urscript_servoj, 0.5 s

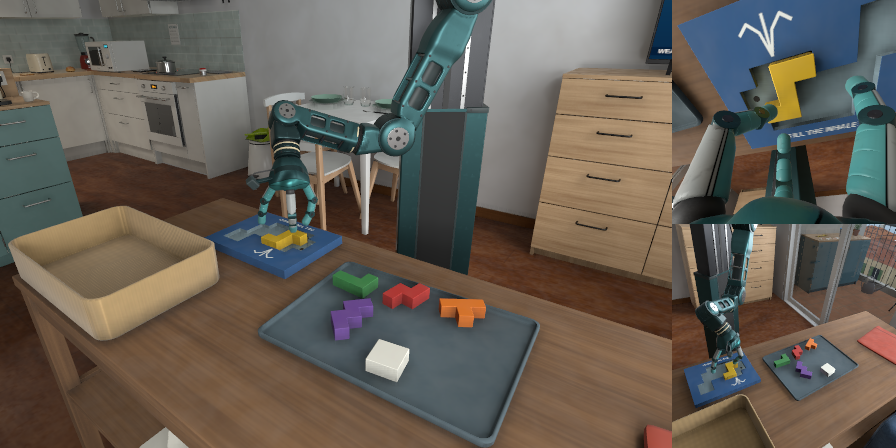R joints 75 20 89 43 -103 104, 258 -377 63, 2 1 -100, -97 -23 -2, 75, tips 0 -18 152, 73 42 153, -30 17 152. Torso joints 695. Base. Camera 1151 -173 475, -90 -10 -42, -10 99 -2
servoj([1.3114, 0.3505, 1.5499, 0.7419, -1.8044, 1.8177])
rq_move(126)
set_thumb([0.000, -0.018, 0.152])
set_index([0.073, 0.042, 0.153])
set_middle([-0.030, 0.017, 0.152])
set_torso([0.695])
set_base([0.000, 0.000, 0.0000])

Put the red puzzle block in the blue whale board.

servoj([1.1299, 0.0833, 1.9964, 0.7772, -1.7259, 1.7728])
set_middle([-0.031, 0.017, 0.152])
